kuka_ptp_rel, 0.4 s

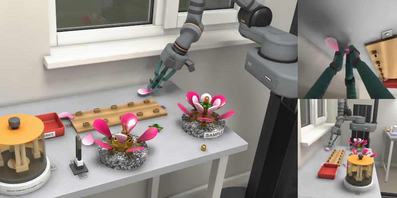R joints 77 -80 43 133 43 -26 -53, 480 -196 38, 38 -21 -90, -37 86 -35, 17. Torso joints 821. Base. Camera 950 1155 746, -28 -84 -47, -96 28 7

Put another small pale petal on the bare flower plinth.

PTP_REL {A1 -1.53, A2 1.65, A3 -2.67, A4 1.43, A5 1.44, A6 1.15, A7 -2.30}
GRIP(0.4)
